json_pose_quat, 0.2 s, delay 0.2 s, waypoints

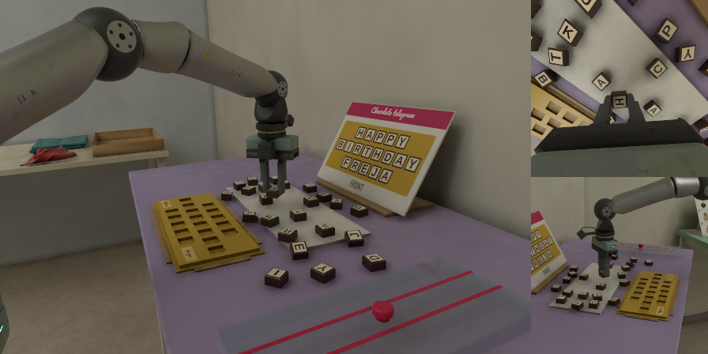R 645 346 60, 0 0 -100, 71 -70 0, 27. Camera 325 -421 322, 35 90 -27, 93 -38 -4
{"arm": {"position": [0.645, 0.346, 0.060], "rotation": [0.000, 0.923, 0.385, 0.001], "gripper": 0.027}}

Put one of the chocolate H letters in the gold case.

{"arm": {"position": [0.575, 0.394, 0.070], "rotation": [0.000, 0.827, 0.562, -0.001], "gripper": 0.024}}
